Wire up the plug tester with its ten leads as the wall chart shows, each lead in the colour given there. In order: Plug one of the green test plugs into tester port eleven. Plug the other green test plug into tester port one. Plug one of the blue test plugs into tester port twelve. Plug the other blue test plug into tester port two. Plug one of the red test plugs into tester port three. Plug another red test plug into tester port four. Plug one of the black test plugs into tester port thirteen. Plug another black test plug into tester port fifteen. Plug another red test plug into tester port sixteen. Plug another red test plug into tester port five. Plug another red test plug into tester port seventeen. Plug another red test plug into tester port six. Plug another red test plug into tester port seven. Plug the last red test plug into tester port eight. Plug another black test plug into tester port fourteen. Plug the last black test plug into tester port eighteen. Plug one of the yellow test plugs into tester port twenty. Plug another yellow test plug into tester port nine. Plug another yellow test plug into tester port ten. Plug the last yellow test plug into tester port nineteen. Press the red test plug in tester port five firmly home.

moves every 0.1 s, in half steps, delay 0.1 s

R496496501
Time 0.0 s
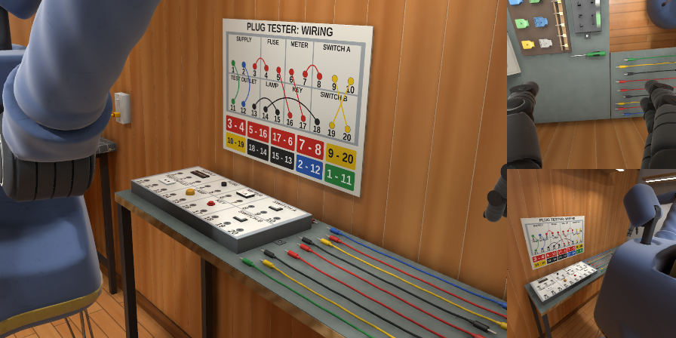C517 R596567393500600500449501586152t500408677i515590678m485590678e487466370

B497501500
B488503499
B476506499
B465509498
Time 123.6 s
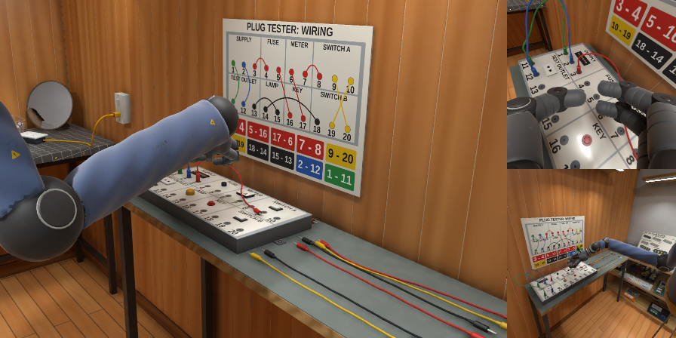C517 R477602584493564577599495513013t500481659i515517660m485517660e433571424

R546484464449478492500
R544488465447480490500
R539488470451482488500
R532490475459486488500e581406565
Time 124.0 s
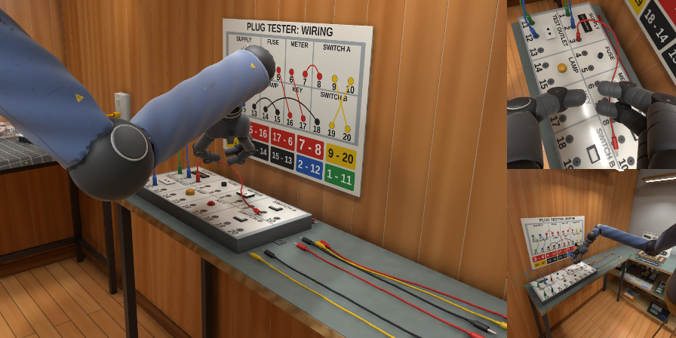C517 R486601576490586550596494528013t500481659i515517660m485517660e454553436

R526494478463490489500e583394547
R527494480465492489500e589376539
R527496480465492489500e584368542
R527498480467492488500e571370551
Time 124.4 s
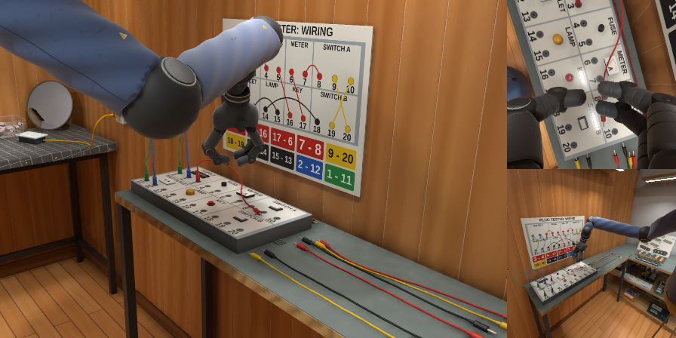C517 R492601571496596528593494535013t500481659i515517660m485517660e471530443

R526500478467492488500e559372560
R528502476465494487500e546374568
R528502476464494485500e533380581
R532508475467494486500e519398582
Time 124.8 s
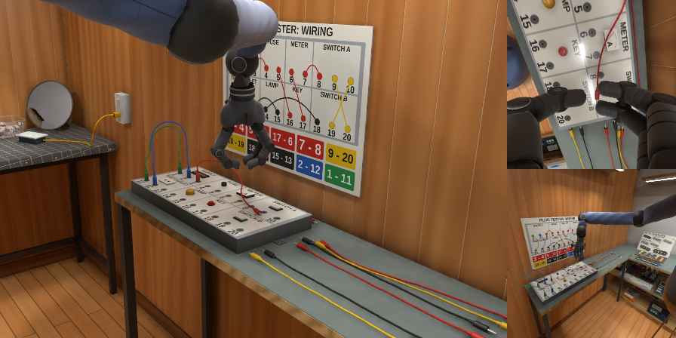C517 R499602566505600504591494541013t500481659i515517660m485517660e481504456

R535518471471496487500e505432575
R528526476480498490500e499460553
R514532487e497478537
R501526496e498488521
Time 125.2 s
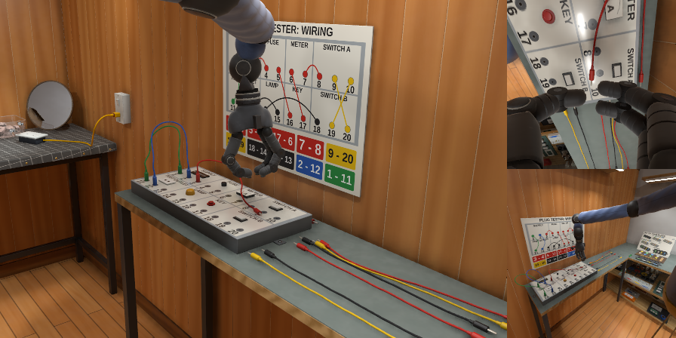C517 R506607560511599490590494543013t500481659i515517660m485517660e482493466

R498510498
hold
hold
hold
